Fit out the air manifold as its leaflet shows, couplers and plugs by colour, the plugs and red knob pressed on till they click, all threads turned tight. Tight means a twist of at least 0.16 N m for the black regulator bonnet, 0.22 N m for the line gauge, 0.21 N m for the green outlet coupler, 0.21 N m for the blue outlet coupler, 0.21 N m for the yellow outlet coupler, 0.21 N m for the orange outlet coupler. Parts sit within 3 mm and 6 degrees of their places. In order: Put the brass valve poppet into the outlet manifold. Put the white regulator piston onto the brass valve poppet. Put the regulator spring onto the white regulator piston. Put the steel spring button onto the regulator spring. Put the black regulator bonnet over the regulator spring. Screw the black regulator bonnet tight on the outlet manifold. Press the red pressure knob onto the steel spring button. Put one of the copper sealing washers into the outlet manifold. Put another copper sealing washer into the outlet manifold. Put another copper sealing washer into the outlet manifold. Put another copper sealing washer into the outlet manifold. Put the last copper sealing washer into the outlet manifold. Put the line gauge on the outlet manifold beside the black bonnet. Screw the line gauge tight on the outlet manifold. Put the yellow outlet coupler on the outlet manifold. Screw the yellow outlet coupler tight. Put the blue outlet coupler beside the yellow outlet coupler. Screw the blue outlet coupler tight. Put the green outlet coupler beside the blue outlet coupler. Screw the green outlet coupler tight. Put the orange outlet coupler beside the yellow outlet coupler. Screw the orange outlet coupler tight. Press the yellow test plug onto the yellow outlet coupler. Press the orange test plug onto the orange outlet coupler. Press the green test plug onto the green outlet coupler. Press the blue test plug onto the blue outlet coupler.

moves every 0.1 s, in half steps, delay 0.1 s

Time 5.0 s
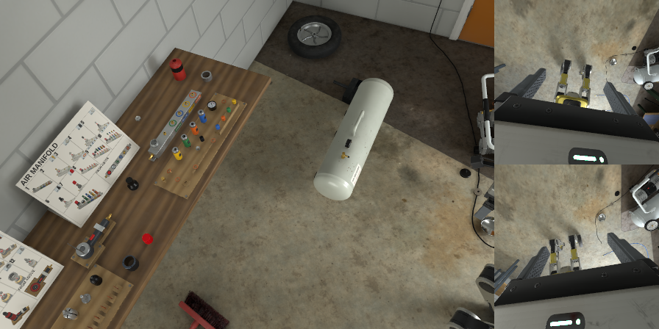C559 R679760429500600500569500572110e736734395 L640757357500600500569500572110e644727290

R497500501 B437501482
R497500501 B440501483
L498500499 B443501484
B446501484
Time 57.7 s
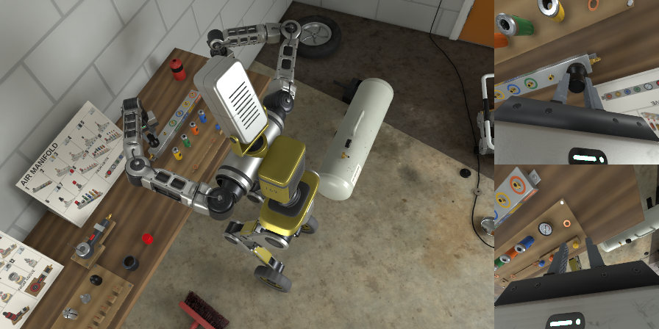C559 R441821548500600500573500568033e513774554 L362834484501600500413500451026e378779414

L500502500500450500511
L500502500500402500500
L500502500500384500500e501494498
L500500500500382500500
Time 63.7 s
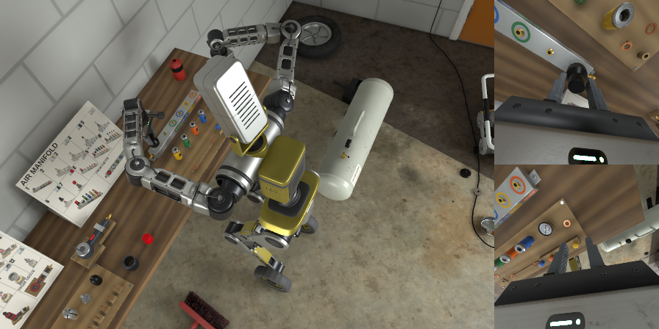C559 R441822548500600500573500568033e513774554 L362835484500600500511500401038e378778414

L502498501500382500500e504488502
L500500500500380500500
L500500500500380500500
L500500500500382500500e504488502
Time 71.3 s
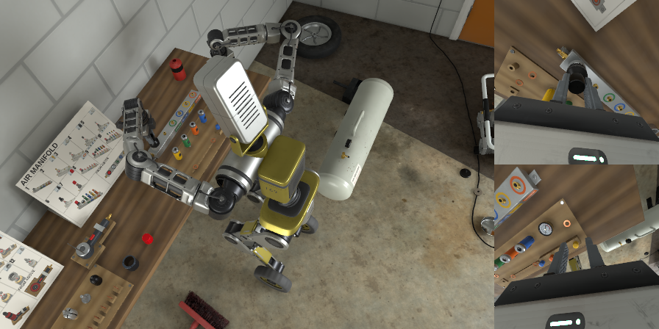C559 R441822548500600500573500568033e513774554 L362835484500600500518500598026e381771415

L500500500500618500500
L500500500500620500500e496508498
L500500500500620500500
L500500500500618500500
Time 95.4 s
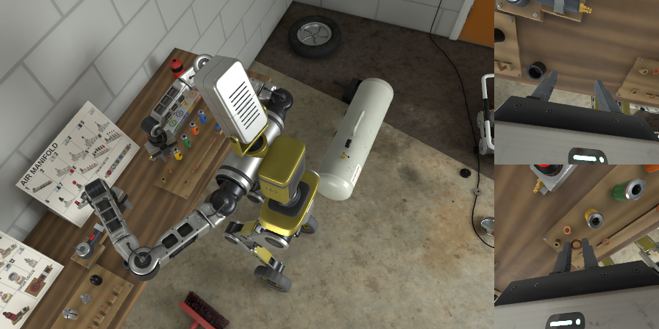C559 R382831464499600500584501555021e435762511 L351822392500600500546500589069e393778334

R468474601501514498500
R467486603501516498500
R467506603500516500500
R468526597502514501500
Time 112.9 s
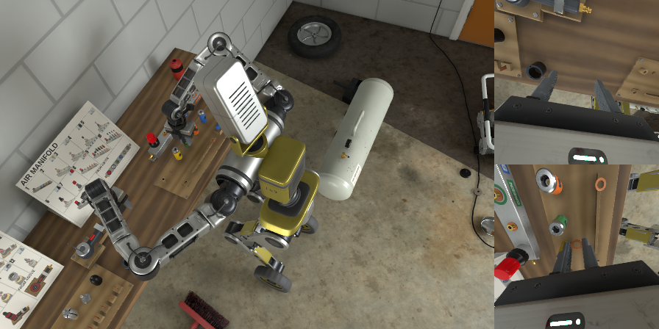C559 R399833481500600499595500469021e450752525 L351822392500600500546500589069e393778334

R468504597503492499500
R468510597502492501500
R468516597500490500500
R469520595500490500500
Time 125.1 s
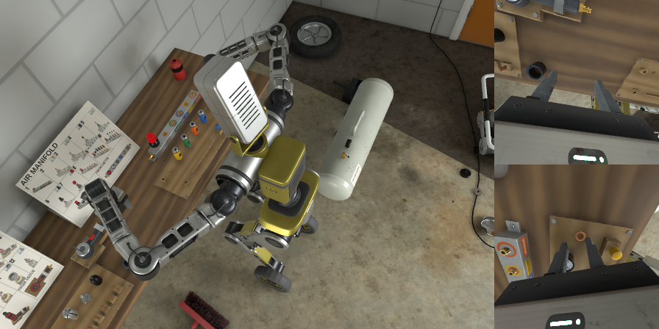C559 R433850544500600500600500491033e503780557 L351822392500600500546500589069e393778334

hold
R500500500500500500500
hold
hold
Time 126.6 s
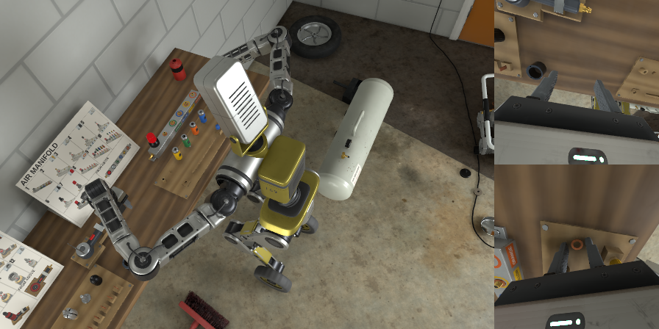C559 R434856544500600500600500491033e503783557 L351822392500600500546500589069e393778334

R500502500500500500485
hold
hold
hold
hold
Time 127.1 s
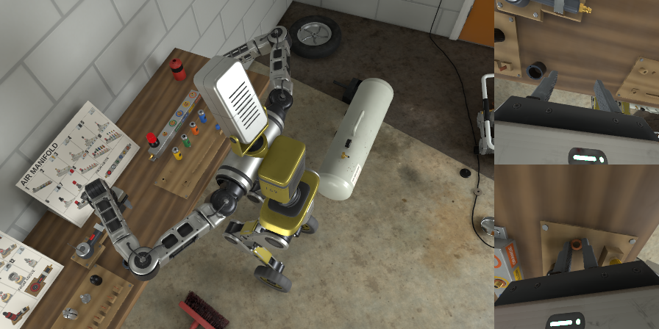C559 R434856544500600500600500491020e503783557 L351822392500600500546500589069e393778334

hold
R500480500500498500500
R492458502500496500490
R459446508500494500490
R428450516500492500490
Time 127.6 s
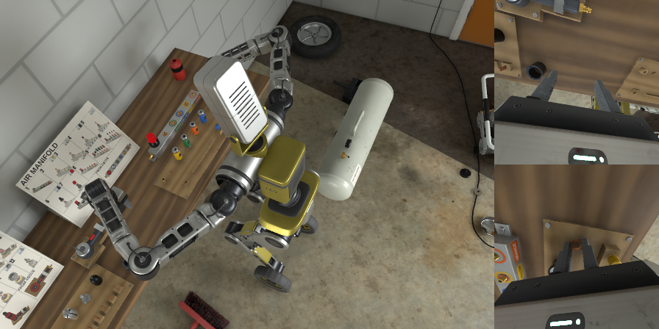C559 R432850545500600500600500493020e500780557 L351822392500600500546500589069e393778334

R405460519500492500500
R400474521500494500500
R400486521500494500500
R405496519502492501500e409494476
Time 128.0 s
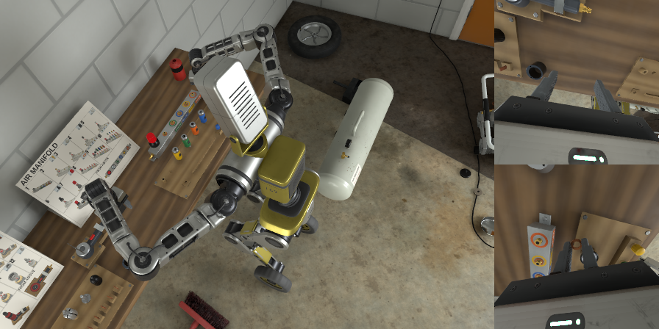C559 R412842549500600500600500499019e480777555 L351822392500600500546500589069e393778334

R428506516e434498478
R456512510501496503500e457504486
R479510505
hold
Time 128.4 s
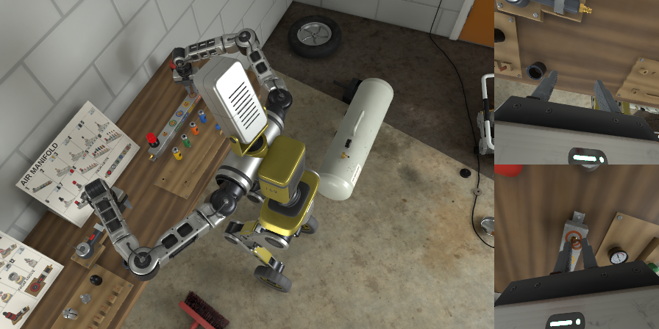C559 R398844552500600500600500503019e470777551 L351822392500600500546500589069e393778334

hold
hold
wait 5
R500502500
R500506500
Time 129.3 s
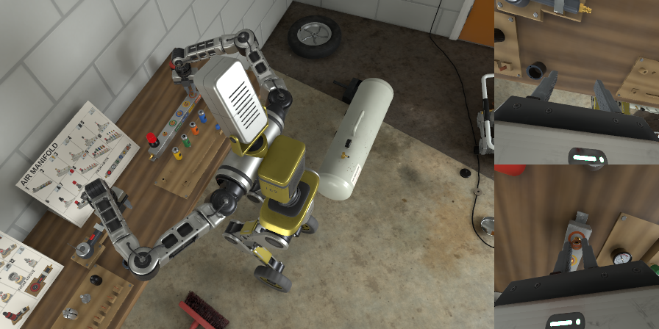C559 R398844552499600500600501503019e470777551 L351822392500600500546500589069e393778334

R500512500
R500516500
R500520500
R500520500
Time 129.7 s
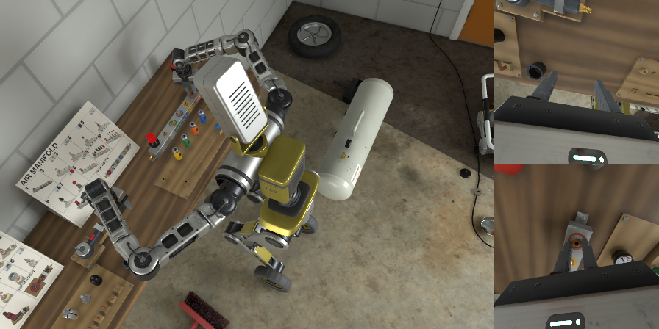C559 R398847552499600500600501503019e469778551 L351822392500600500546500589069e393778334

R500512500
hold
hold
R502500501500500500511
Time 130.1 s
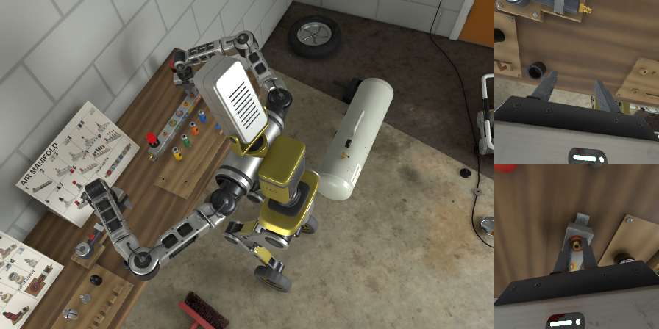C559 R398849552499600500600501503019e469779551 L351822392500600500546500589069e393778334

hold
hold
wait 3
R498486499500484500500
R502472496500466500526
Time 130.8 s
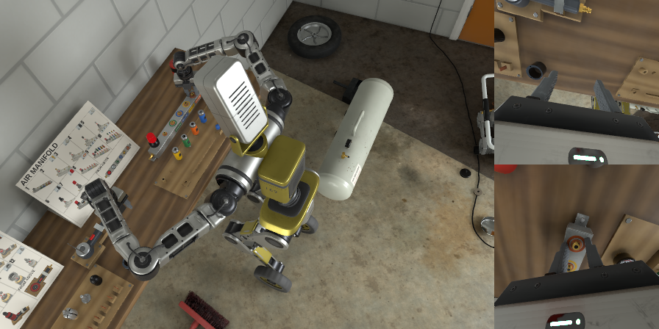C559 R399849552500600500600500504030e469779551 L351822392500600500546500589069e393778334

R522468485500456500500
R544474469501450498500
R562482456500446500500
R571488448500446500500
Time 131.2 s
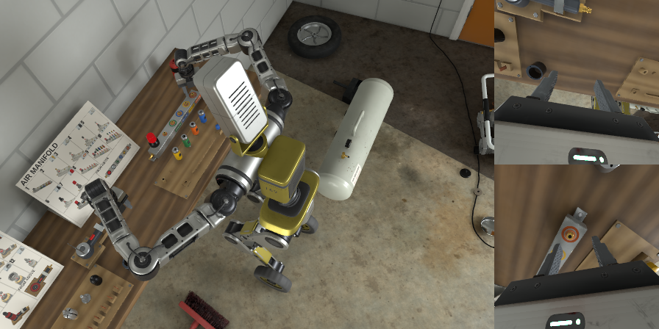C559 R405842547500600500592500538056e478777554 L351822392500600500546500589069e393778334

R571496448500446500500e555498512
R565506451499448497500e550498509
R547512464499458497500
R527516480498470499500
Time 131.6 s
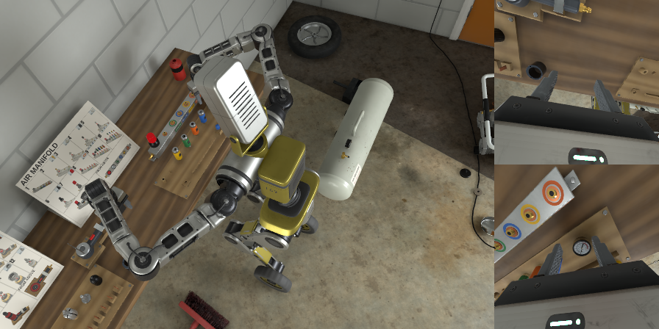C559 R419842536499600500570500571056e489777556 L351822392500600500546500589069e393778334

R512512491498484499500
hold
hold
hold
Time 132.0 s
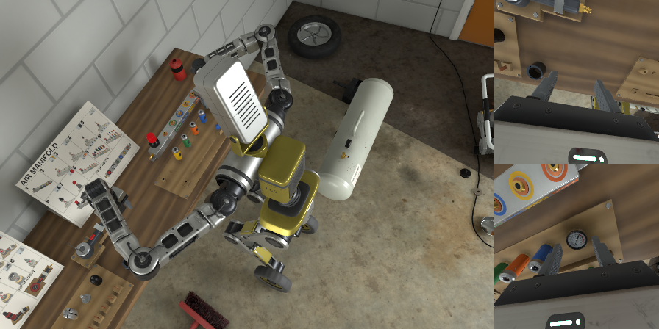C559 R422844535500600500563500578056e490778556 L351822392500600500546500589069e393778334

hold
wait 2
R500516500
R502532501
R502538501
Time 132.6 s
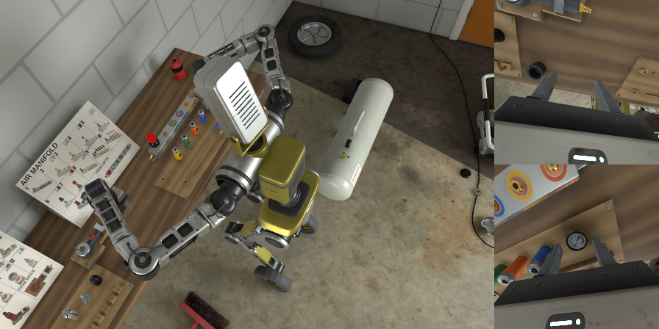C559 R422847535500600500563500578056e489779556 L351822392500600500546500589069e393778334

R500532500
R500518500
hold
R500500500
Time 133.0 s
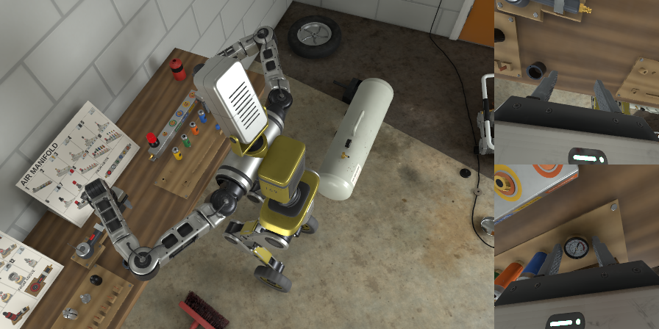C559 R422852535500600500563500578056e489780557 L351822392500600500546500589069e393778334

R500500500500500500460
R500500500500500500460
R500500500500500500460
R500500500500500500490
R500500500500500500490
R500500500500500500490
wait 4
R500476500500490500500
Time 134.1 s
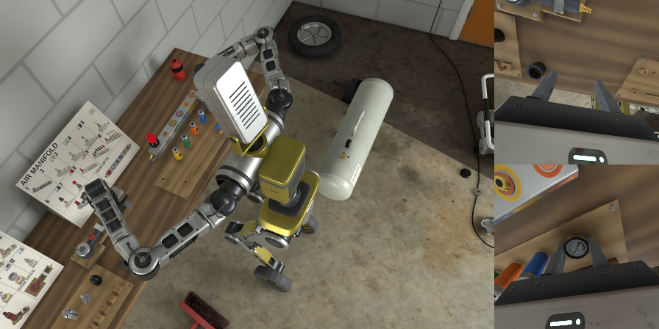C559 R422852535500600500563500578041e489780557 L351822392500600500546500589069e393778334

R498448499500482500500
R489422492500476500500
R476412482500472500500e476464489
R450422466500470500500e449456481
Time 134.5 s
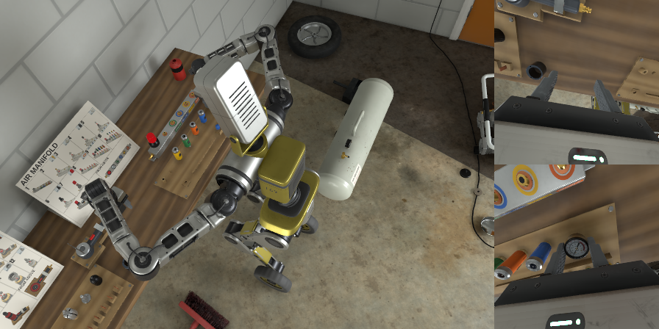C559 R420839534499600500551501586041e488775556 L351822392500600500546500589069e393778334

R431444451500470500500
R419468443501472498500
R414486440500472500500
R412502439499470502500
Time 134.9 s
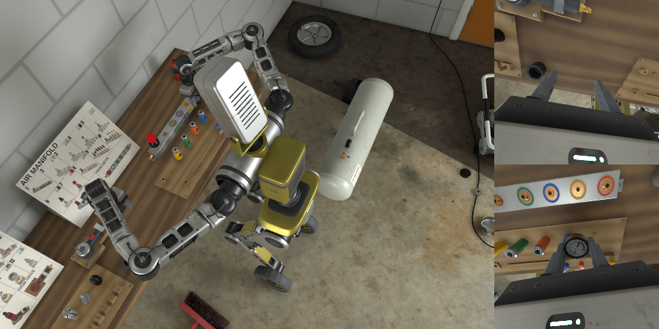C559 R405829523501600500531500595041e469770549 L351822392500600500546500589069e393778334

R412510439499470502500
R414520440502472501500
R413526442501472503500e417512439
R419530445499470502500
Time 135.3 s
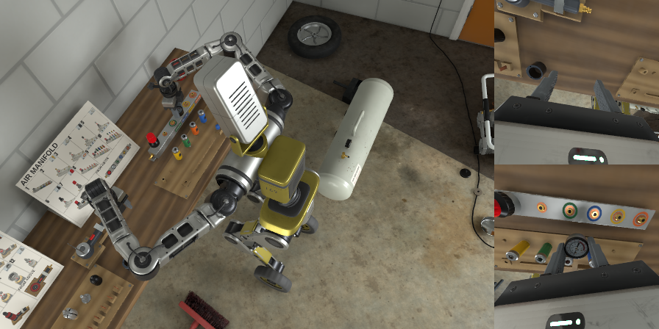C559 R386831510501600500509500600041e449772537 L351822392500600500546500589069e393778334

R425534450499472502500
R445532463501478503500
R467526477501484503500
R486514492502490501500
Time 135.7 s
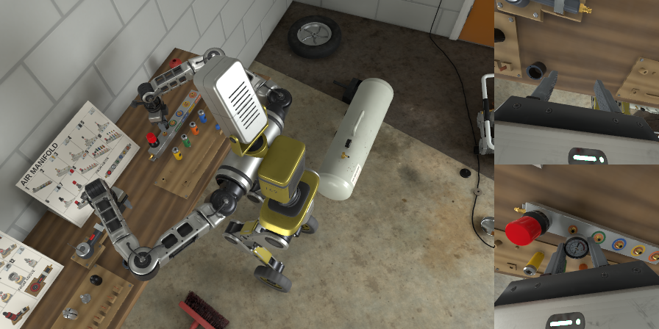C559 R372838500500600500490500600041e438777526 L351822392500600500546500589069e393778334

R496506500
R499502502500500500500
hold
hold
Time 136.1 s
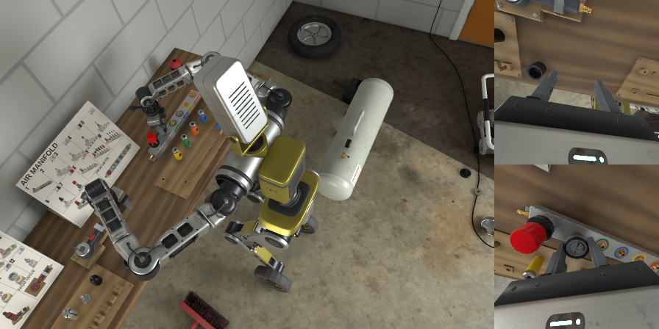C559 R371839499500600500487500599041e437778525 L351822392500600500546500589069e393778334

hold
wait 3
R500504500
R500508500
R500514500
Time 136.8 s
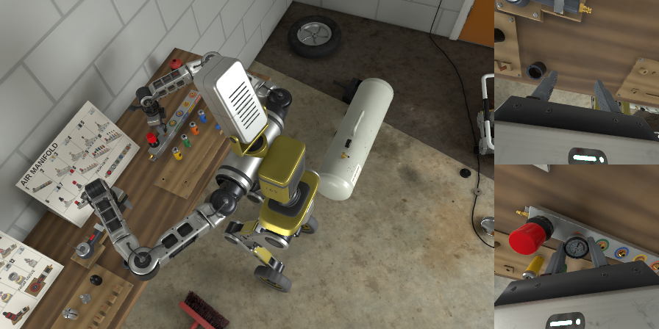C559 R371840499500600500487500599041e437778526 L351822392500600500546500589069e393778334

R500516500
R500514500
R500508500
R500504500
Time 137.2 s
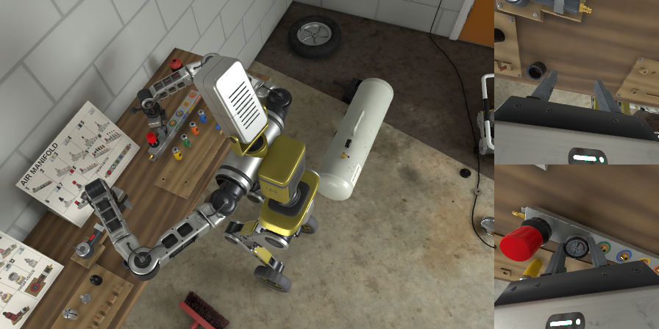C559 R371843500500600500487500599041e437779526 L351822392500600500546500589069e393778334

hold
hold
R500502500500548500500
R500502500500598500500
R500502500500616500500
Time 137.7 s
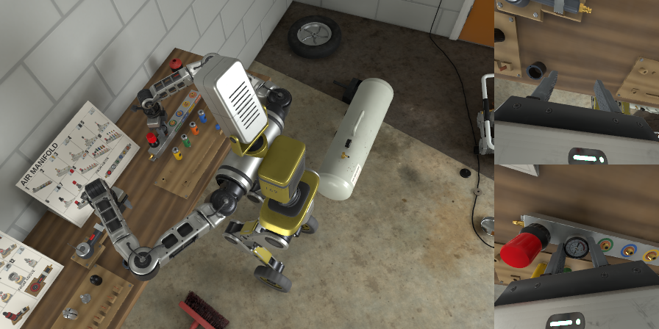C559 R371843500500600500523500597041e437779526 L351822392500600500546500589069e393778334

R500502500500616500500e500486496
R500502500500616500500
R500502500500616500500
R500502500500618500500
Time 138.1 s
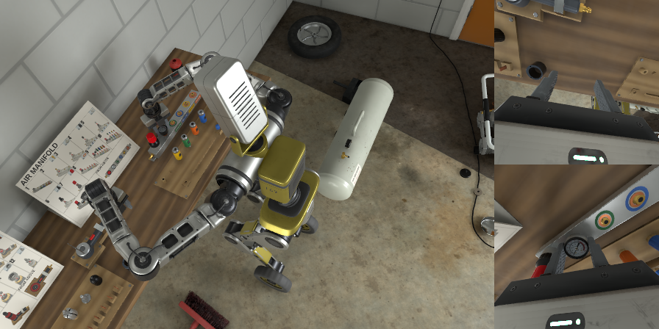C559 R371843500500600500589500545041e437776525 L351822392500600500546500589069e393778334

R502502501500618500500
R502502501500616500500e499482493
R502502501500616500500
R502502501500618500500
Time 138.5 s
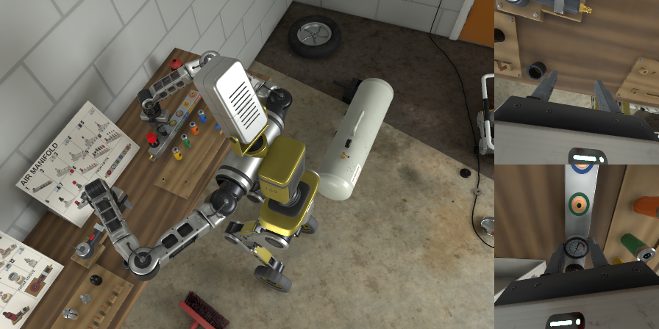C559 R371843500500600500592500460041e437773523 L351822392500600500546500589069e393778334

R502502501500618500500
R502502501500616500500
R502502501500616500500
R502502501500616500500e499484490
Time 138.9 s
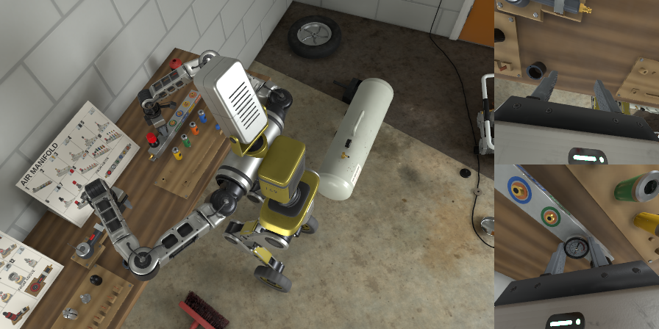C559 R371843500500600500527500404041e437771522 L351822392500600500546500589069e393778334

R502502501500618500500
R502502501500618500500
R502502501500616500500 L500500500
R500502500500616500500
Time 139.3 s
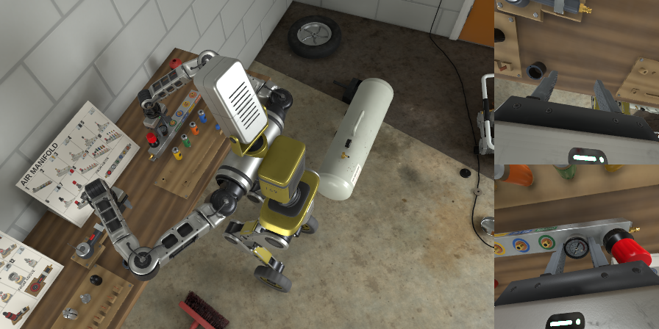C559 R371843500500600500443500418041e437768520 L351822392500600500546500589069e393778334

R500502500500616500500e498496495
R500502500500616500500e501504503
R500502500500618500500
R500502500500618500500e499498497
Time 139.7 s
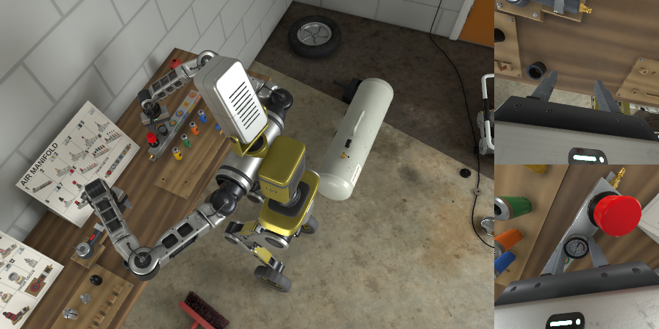C559 R371843500500600500400500491041e436767519 L351822392500600500546500589069e393778334

R500502500500616500500e501502503
R500502500500616500500
R500502500500610500500
R500502500500568500500
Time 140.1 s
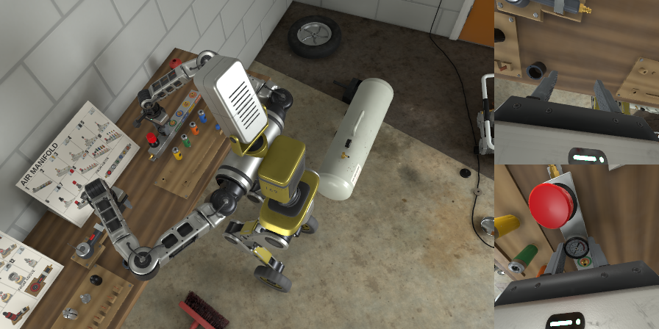C559 R371844500500600500428500569041e436766518 L351822392500600500546500589069e393778334

R500502500500524500500
hold
hold
R500502500500450500510
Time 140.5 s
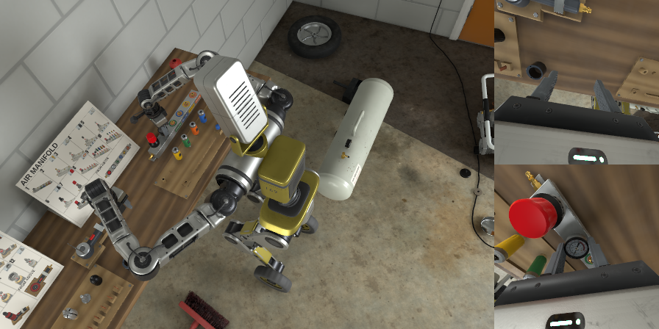C559 R371844500500600500436500577041e436765518 L351822392500600500546500589069e393778334

R500502500500402500500
R500500500500384500500
R500498500500382500500
R500500500500384500500
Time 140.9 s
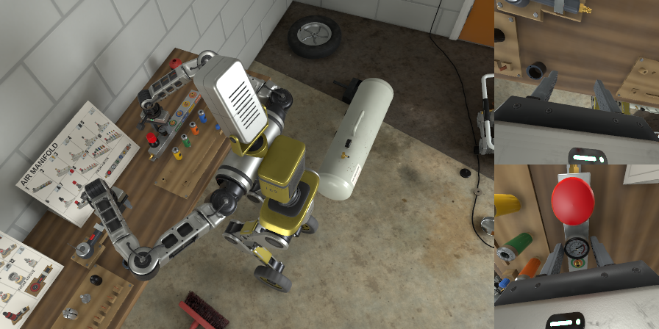C559 R371844499501600500400501507051e437769520 L351822392500600500546500589069e393778334

R499500502499384502500
R500500500500384500500
R500500500500384500500
R500500500500384500500e498510504
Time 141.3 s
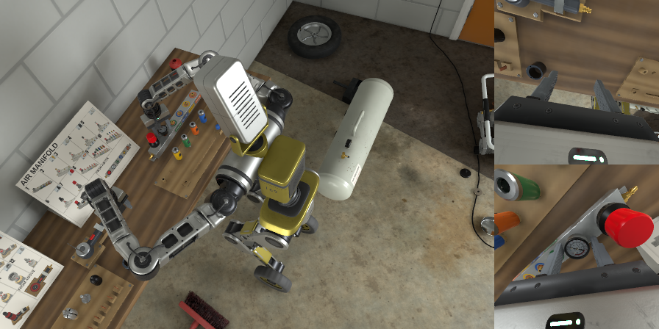C559 R371844499500600500430500428051e437773523 L351822392500600500546500589069e393778334

R500500500500384500500
R498500499500382500500
R500500500500382500500
R500500500500384500500
